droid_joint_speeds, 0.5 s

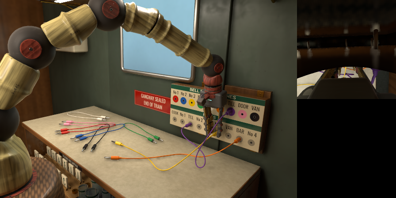R joints 5 32 21 67 6 50 -28, 788 -38 123, 19 7 -98, 33 -94 0, 28. Torso joints 190. Base. Camera 156 -710 486, 43 87 -25, 90 -44 1

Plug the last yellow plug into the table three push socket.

[0.03, -0.12, 0.03, 0.11, 0.01, -0.01, -0.03, 0.79, 0.000, 0.000, 0.000, 0.000]
